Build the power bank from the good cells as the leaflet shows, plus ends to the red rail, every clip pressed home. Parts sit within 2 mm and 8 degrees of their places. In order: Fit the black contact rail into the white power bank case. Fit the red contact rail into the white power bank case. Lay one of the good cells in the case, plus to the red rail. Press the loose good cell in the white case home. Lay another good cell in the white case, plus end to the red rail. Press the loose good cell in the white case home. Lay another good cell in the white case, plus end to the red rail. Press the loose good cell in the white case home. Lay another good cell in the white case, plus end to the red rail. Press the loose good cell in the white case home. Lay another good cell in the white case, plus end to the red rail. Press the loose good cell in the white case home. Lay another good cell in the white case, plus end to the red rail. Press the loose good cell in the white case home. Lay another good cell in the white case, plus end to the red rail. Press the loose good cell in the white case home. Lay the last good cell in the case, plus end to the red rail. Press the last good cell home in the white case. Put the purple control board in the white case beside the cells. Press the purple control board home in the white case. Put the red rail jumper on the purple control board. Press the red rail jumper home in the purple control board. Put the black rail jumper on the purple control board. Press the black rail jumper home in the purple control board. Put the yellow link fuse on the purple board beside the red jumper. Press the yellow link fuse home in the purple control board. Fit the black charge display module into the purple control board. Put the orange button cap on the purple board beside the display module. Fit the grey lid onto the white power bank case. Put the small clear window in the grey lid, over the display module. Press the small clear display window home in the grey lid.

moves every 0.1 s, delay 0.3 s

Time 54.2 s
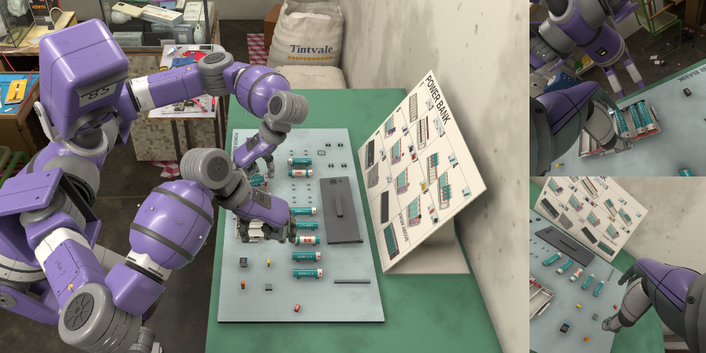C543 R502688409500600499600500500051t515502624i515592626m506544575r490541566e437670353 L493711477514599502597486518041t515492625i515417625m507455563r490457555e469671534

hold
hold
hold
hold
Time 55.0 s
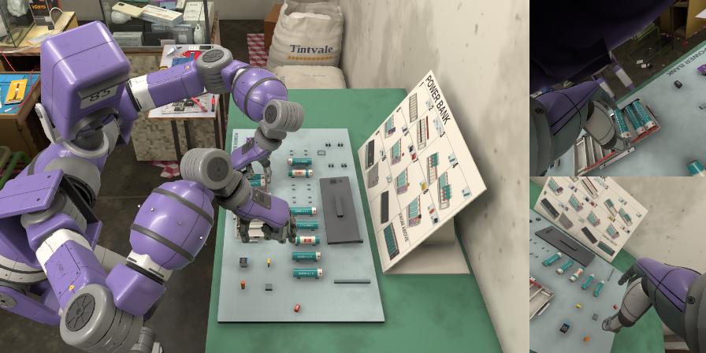C543 R502688409500600499600500500051t515502624i515592626m506544575r490541566e437671353 L491714478514599500599486499041t515492625i515417625m507455563r490457555e469669533

L498502500
L497501500
L498501500500500502500
L500501500500500505500
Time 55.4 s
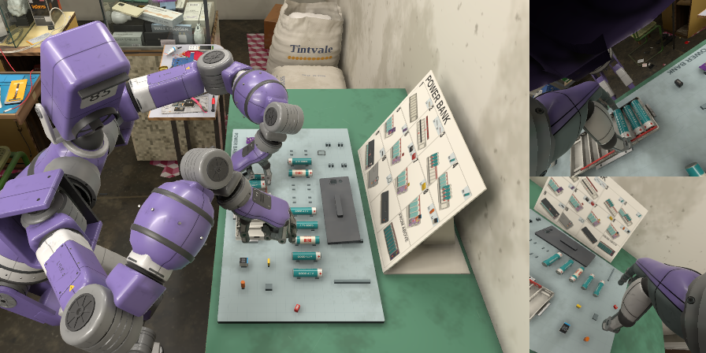C543 R502688409500600499600500500051t515502624i515592626m506544575r490541566e437671353 L491716478514599500599486501041t515492625i515417625m507455563r490457555e469670534

L502502500500500507500
L502503500500500508500
L501502500500500507500
L501502500500500504500t501489500i500511500
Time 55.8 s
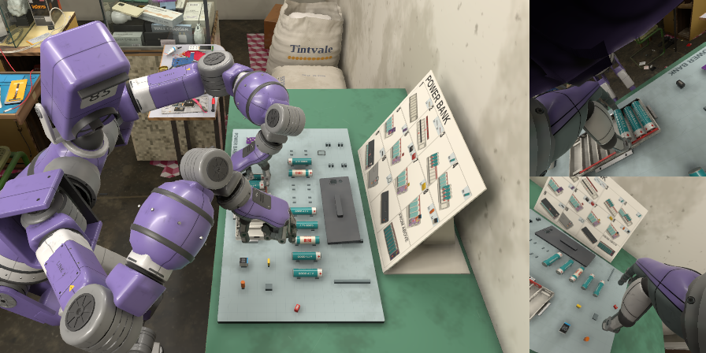C543 R502688409500600499600500500051t515502624i515592626m506544575r490541566e437671353 L490717478510600500600490501041t515492625i515417625m507455563r490457555e469671534

L501501500500500502500t500496500i500503500e501498497
L501500500t500501500i500499500e498493499
L501500500t500501500i501499500e500494498
L501500500t500502500i500499500e499494499
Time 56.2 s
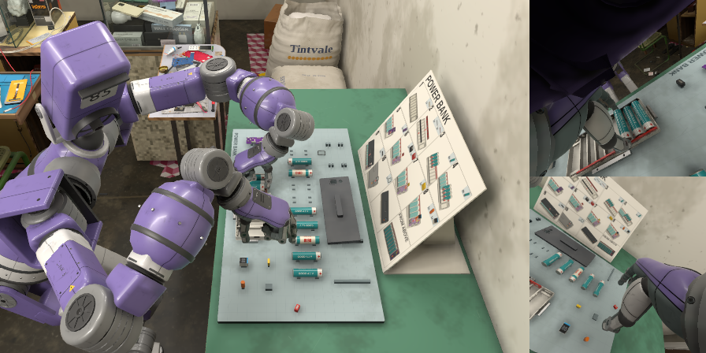C543 R502688409500600499600500500051t515502624i515592626m506544575r490541566e437671353 L491718478501600500600499501041t515492625i515417625m507455563r490457555e470674531

L501496500t500502500i500498500
L501492499500500500500t501498500i500502500m500502511r500503511
L500492499t501492500i500509500m500502510r500503509
L500494500t501486499i501514499m500500504r500501504
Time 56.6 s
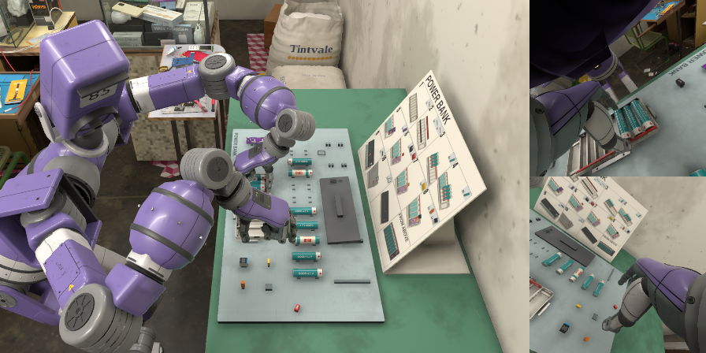C543 R502688409500600499600500500051t515502624i515592626m506544575r490541566e437671353 L491718478501600500600499501044t514494625i515415625m507455563r490457555e470671530

Lt499500500i500501500m500499503r500500503
Lt499499500i499501500
Lt500498500i499502500
Lt501496500
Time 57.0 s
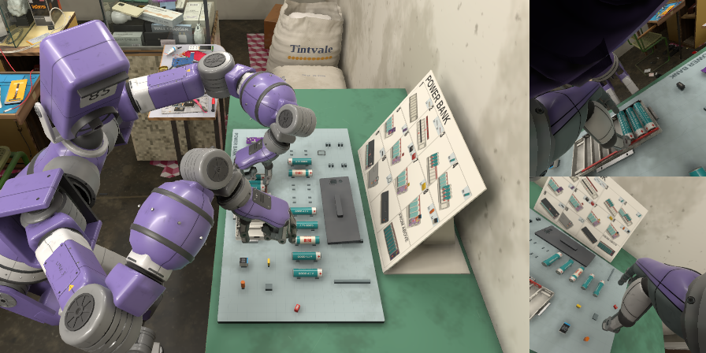C543 R502688409500600499600500500051t515502624i515592626m506544575r490541566e437671353 L491715478501600500600499501032t515487624i516423625m507457572r490460564e470670530

Lt500495500
Lt500495500
Li500504500r500500499
Lt500499500i500500501r500500499
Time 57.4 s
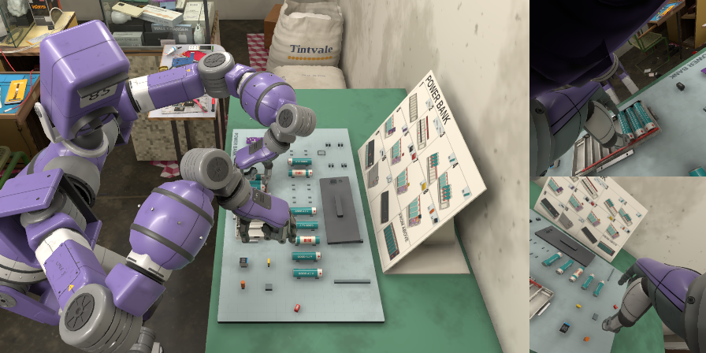C543 R502688409500600499600500500051t515502624i515592626m506544575r490541566e437671353 L491715478501600500600499501028t515484624i515426625m507456574r490460566e470670530

L500502500t500497500i500503500
L500504500t500499500i500499500r500500501
L500506500r500500501
L500507500i500498500
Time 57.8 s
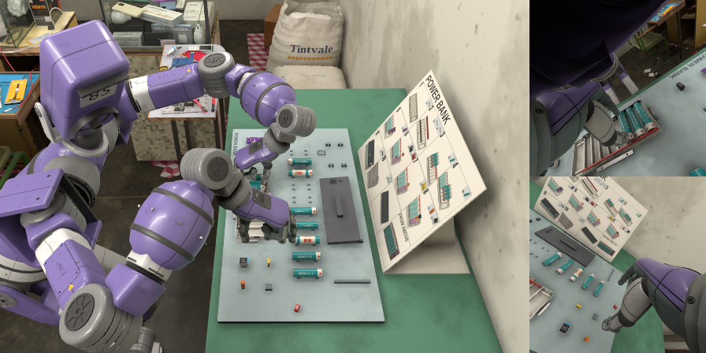C543 R502688409500600499600500500051t515502624i515592626m506544575r490541566e437671353 L491715478501600500600499501023t515480624i515428625m507456574r490460566e470670530

L500508500
L500508500i500497500
hold
Lt499500500
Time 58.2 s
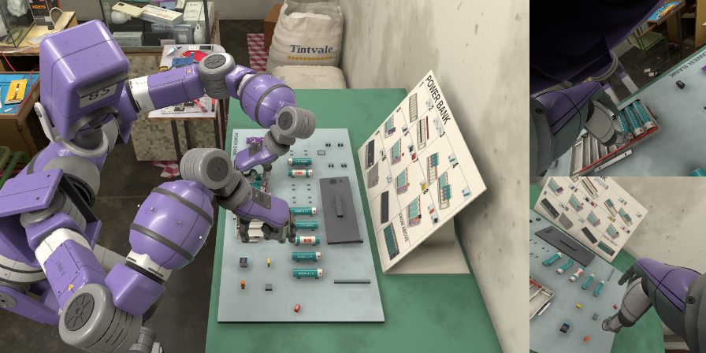C543 R502688409500600499600500500051t515502624i515592626m506544575r490541566e437671353 L491716478501600500600499501022t515480624i515428625m507456574r490460566e470671530

hold
Li499496501
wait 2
L500497500i499495501
L501489500500498500500t499503500i499492501
L505484503500488500500t500509500i500490500e497489505
L508485508500476500500t500514500i500489500
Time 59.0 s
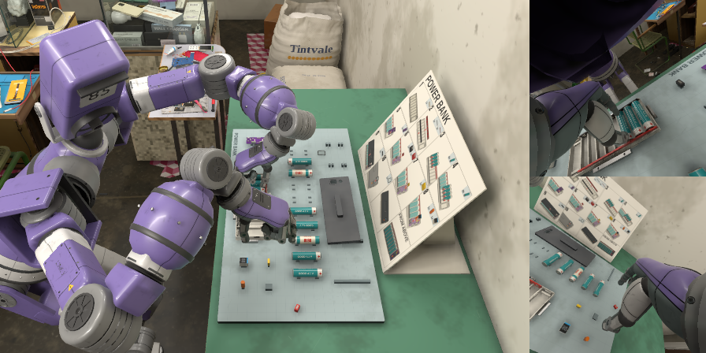C543 R502688409500600499600500500051t515502624i515592626m506544575r490541566e437671353 L491717478500600500600500501023t515480624i515428625m507456574r490460566e470671530

L512491511500467500500t501515500i501488500
L514497513500461500500e492499529
L515500513500459500500e488498533
L514500512500459500500t500502500e485497534
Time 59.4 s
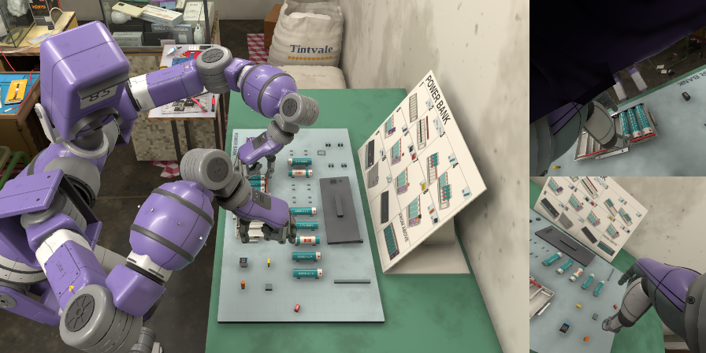C543 R502688409500600499600500500051t515502624i515592626m506544575r490541566e437671353 L494711480501600500597499525040t515490624i514414626m507456574r490460566e469668533

L515500513499458500500
L515500513499459500500
L515500513500459499500e480495531
L514500513500459499500e479491528
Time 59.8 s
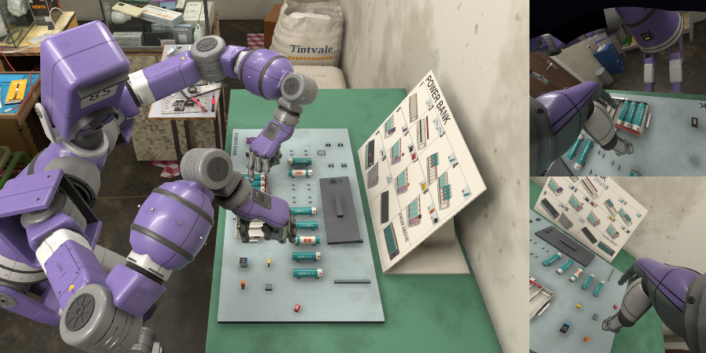C543 R502688409500600499600500500051t515502624i515592626m506544575r490541566e437671353 L500711486500600501564499577051t515498624i515408626m507456574r490460566e464667546

L514500513499459500500
L514500513499459500500
L515499513500458499500e480486517
L514499512500459499500e482483512
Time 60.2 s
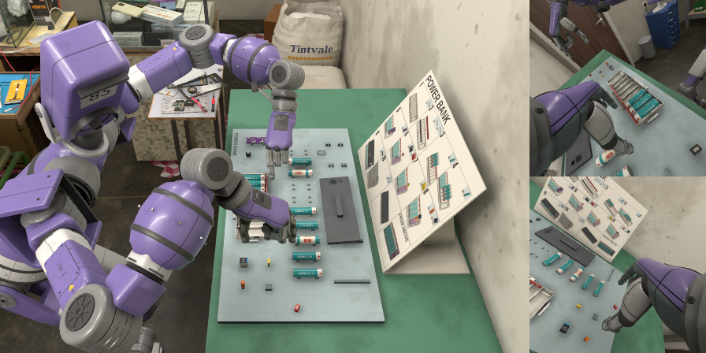C543 R502688409500600499600500500051t515502624i515592626m506544575r490541566e437671353 L506711492500600501507499600051t515498624i515408626m507456574r490460566e455665559

L514500512500459500500e486489509
L514501513500459500500e492498507
L515500513500458500500e497500503
L514500512500459500500e501500499
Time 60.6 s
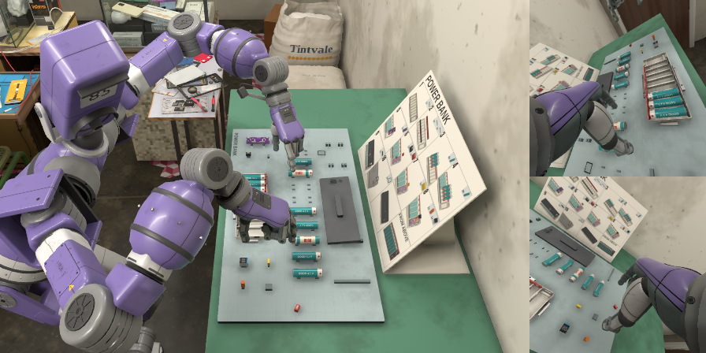C543 R502688409500600499600500500051t515502624i515592626m506544575r490541566e437671353 L512711497500600500448500585051t515498624i515408626m507456574r490460566e447661567

L514500511501462499500e506500494
L513501510501465499500e508496490
L510505509500471500500e508494489
L507509507501478500500
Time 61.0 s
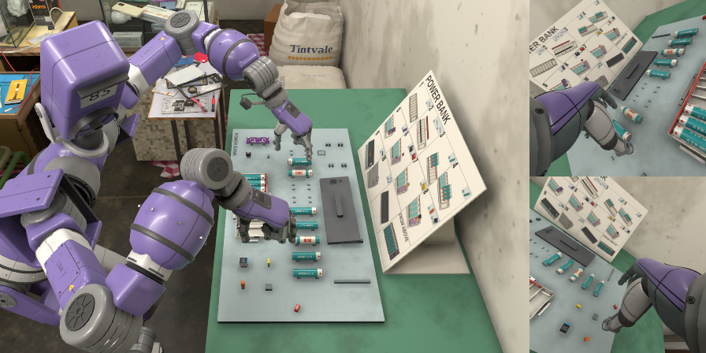C543 R502688409500600499600500500051t515502624i515592626m506544575r490541566e437671353 L518711502499600500411500546051t515498624i515408626m507456574r490460566e445660568

L504512504501488500500
L502512501
L500507500
hold
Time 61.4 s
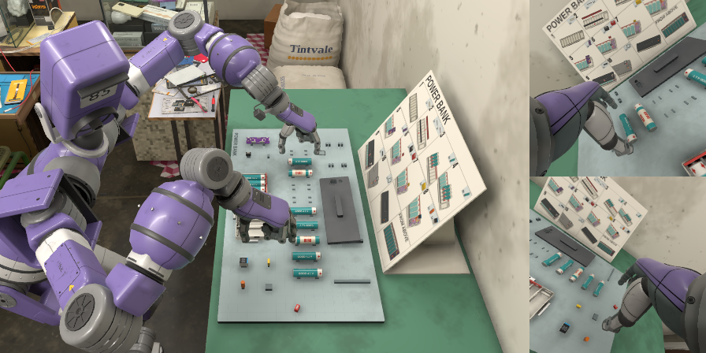C543 R502688409500600499600500500051t515502624i515592626m506544575r490541566e437671353 L523713506500600500400500502051t515498624i515408626m507456574r490460566e448658565

hold
hold
L500501500500499500500
hold
L500500500
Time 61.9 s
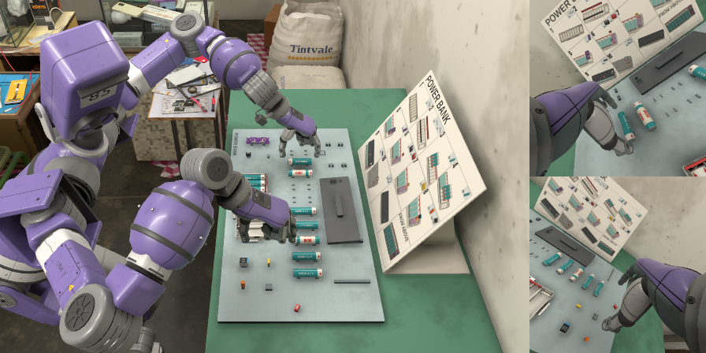C543 R502688409500600499600500500051t515502624i515592626m506544575r490541566e437671353 L523716506500600500400500500051t515498624i515408626m507456574r490460566e449660564

hold
L500500500
L500504499
L500509499
L500509500
L500507500t500497500i500501500
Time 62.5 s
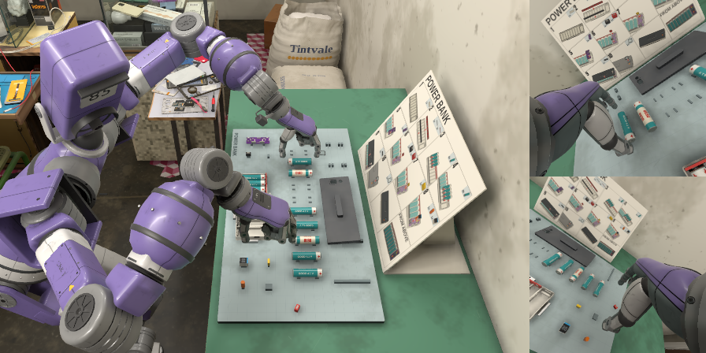C543 R502688409500600499600500500051t515502624i515592626m506544575r490541566e437671353 L523716506500600500400500499051t515498624i515408626m507456574r490460566e449660564

L500505500t500495500i500503500
hold
Lt500495500i500503500
Lt500496500i500503500
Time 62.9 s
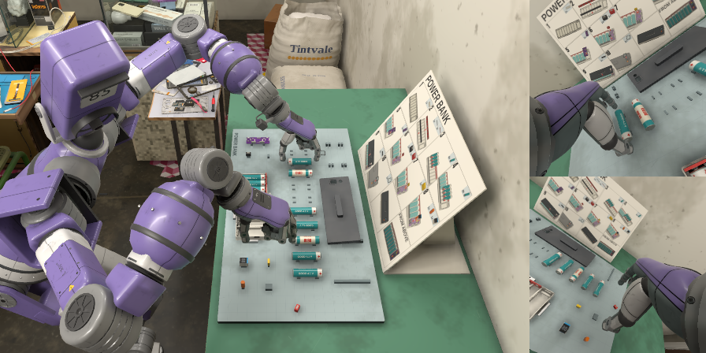C543 R502688409500600499600500500051t515502624i515592626m506544575r490541566e437671353 L523720506500600500400500499050t515498624i515409626m507456574r490460566e450661564

Lt500496500
Lt500496500i500503500
Lt500501500i500498500
Lt500496500i500504500m500500499r500500499
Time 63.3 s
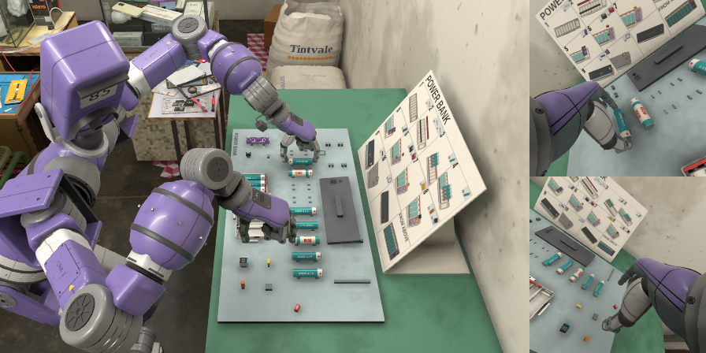C543 R502688409500600499600500500051t515502624i515592626m506544575r490541566e437671353 L523720506500600500400500499042t515491624i515413626m507456574r490460566e450661564

Lt500490500i500510500m500500497r500500497
Lt501485499i501514499
L500499500m500500497r500500497
L500492500t501485498i501514499m500500497r500500497
L500484499500502500500m500500497r500500497
L497479496500510501500m500500497r500500497e494491502
L493479493501520501500m500500497r500500497
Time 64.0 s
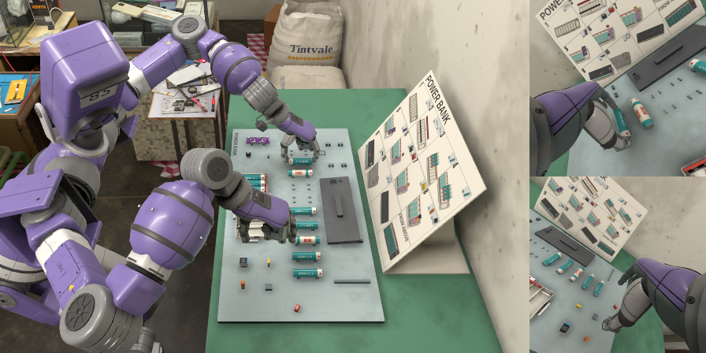C543 R502688409500600499600500500051t515502624i515592626m506544575r490541566e437671353 L523720506500600500400500499039t515489625i515414626m507456571r490460563e450661564

L489486489501530501500
L487495486500537502500m500500497r500499498
L486500485500541502500
L486501485500542502500e504512501
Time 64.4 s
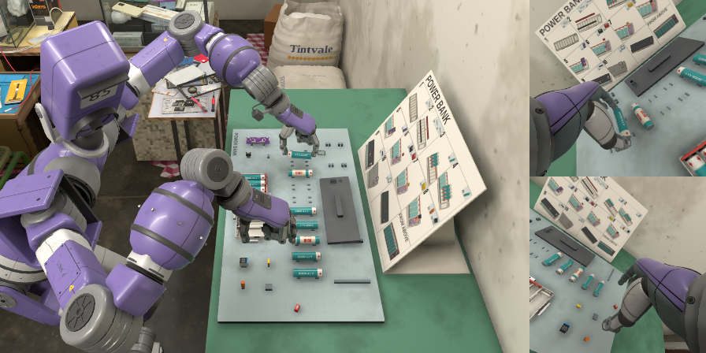C543 R502688409500600499600500500051t515502624i515592626m506544575r490541566e437671353 L521712504499600501401499515039t515489624i515414625m507456567r490460559e448659565

L486500484501542502500m500499498r500499499e509511495
L486500483501542501500e512510491
L486501484501542501500
L485500484501542501500r500499499
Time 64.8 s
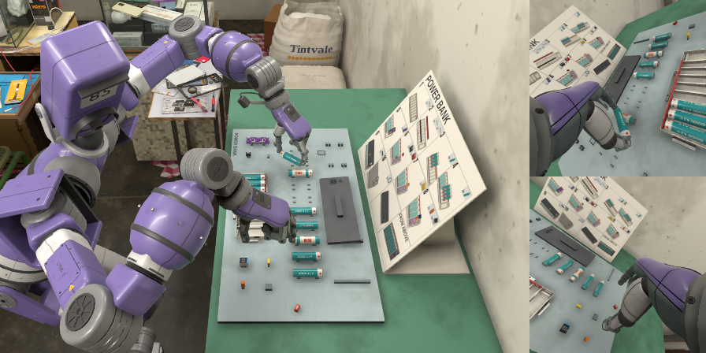C543 R502688409500600499600500500051t515502624i515592626m506544575r490541566e437671353 L515711498497600503426496567039t515489624i515414625m507456564r490459557e448663567

L485500484502542501500
L485501485502541501500e519504475
L485501485502541500500
L486500485502541499500
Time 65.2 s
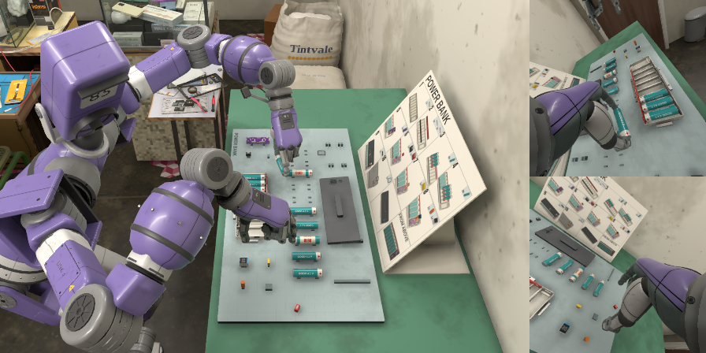C543 R502688409500600499600500500051t515502624i515592626m506544575r490541566e437671353 L510711492499600506472494596039t515489624i515414625m507455563r490458557e454668562

L485500484502542499500
L485500484502541500500e515498467
L485500485502541499500e513498468
L485500485501541499500e511497468
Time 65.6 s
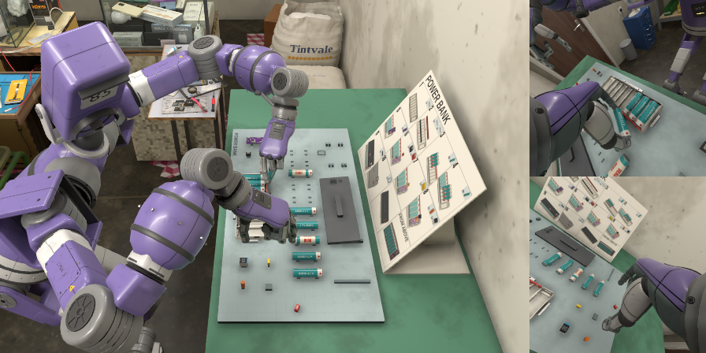C543 R502688409500600499600500500051t515502624i515592626m506544575r490541566e438671353 L503711485504600508541491591039t515489624i515414625m507455563r490457556e462670551

L486501486501539499500
L488500488501535499500
L490501490501529499500
L492503492501523499500e502496485
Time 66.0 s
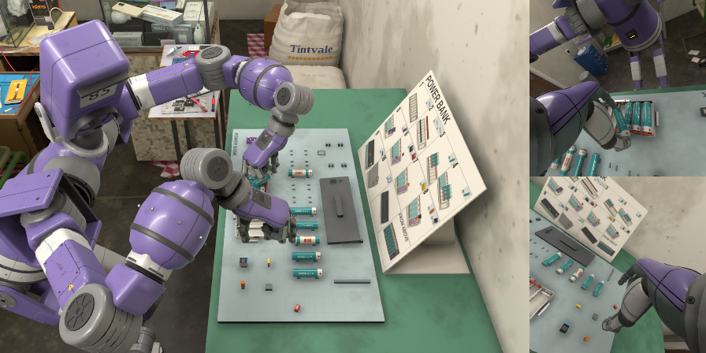C543 R502688409500600499600500500051t515502624i515592626m506544575r490541566e437671353 L497711478510599506586489550039t515489624i515414625m507455563r490457556e468670538

L495506495500514499500e500492492
L497507498500507500500e499493497
L499505499
hold
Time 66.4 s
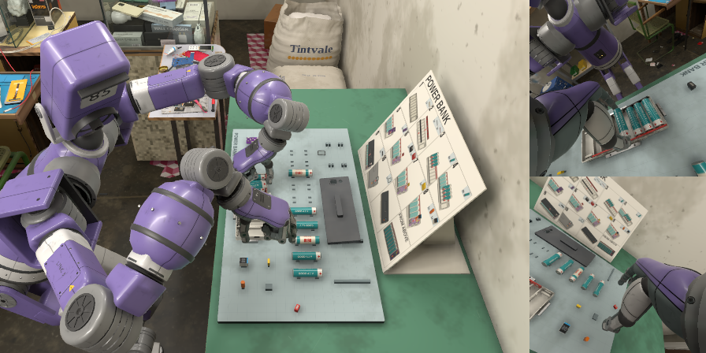C543 R502688409500600499600500500051t515502624i515592626m506544575r490541566e437671353 L492712473513599501599487507039t515489624i515414625m507455563r490457556e470670529

L500501500
hold
hold
hold
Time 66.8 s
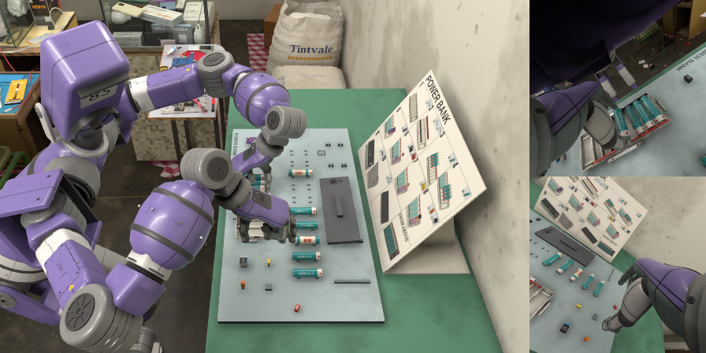C543 R502688409500600499600500500051t515502624i515592626m506544575r490541566e437671353 L492714472513599501599487500039t515489624i515414625m507455563r490457556e470668528

L501501501
L501502502499499499500
L501503502
L500504500500500500500
L500504499
L500504500
